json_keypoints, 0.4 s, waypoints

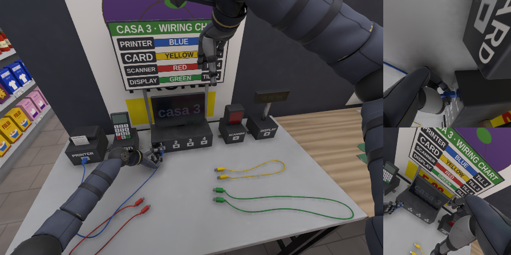R 558 -153 458, 0 0 -100, 100 0 0, 96, tips 15 -12 123, 21 106 124, 4 106 125, -13 107 122, -28 104 102. L 689 12 46, 64 -77 -8, 16 3 99, 0, tips 11 -43 122, 15 -61 126, 6 -45 63, -10 -43 56, -22 -42 51. Base. Head -12 40. Camera 132 -18 632, 75 -16 -64, -21 -98 0
{"right": {"points": [558.3, -153.3, 578.2, 500.4, -153.2, 458.2, 616.4, -153.2, 458.2], "thumb": [14.9, -12.0, 123.1], "index": [21.1, 105.6, 124.2], "middle": [3.9, 106.3, 125.3], "ring": [-12.5, 106.7, 121.6], "little": [-28.1, 104.4, 102.2]}, "left": {"points": [612.8, 104.1, 55.2, 690.9, 12.4, 55.4, 687.6, 11.8, 35.7], "thumb": [10.6, -42.9, 122.4], "index": [15.2, -61.2, 126.5], "middle": [6.5, -45.4, 62.6], "ring": [-9.9, -42.9, 56.4], "little": [-21.6, -41.8, 51.3]}, "base": [0.0, 0.0, 0.000], "head": [-0.214, 0.694]}

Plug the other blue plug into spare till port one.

{"right": {"points": [559.7, -153.8, 577.2, 501.7, -153.7, 457.3, 617.7, -153.7, 457.2]}, "left": {"points": [609.7, 104.0, 50.6, 688.3, 12.8, 53.0, 685.4, 12.0, 32.9], "thumb": [19.8, -73.1, 106.5], "index": [23.6, -21.0, 104.1], "middle": [6.4, -45.8, 63.0], "ring": [-10.0, -43.2, 56.2], "little": [-21.2, -41.8, 51.3]}}
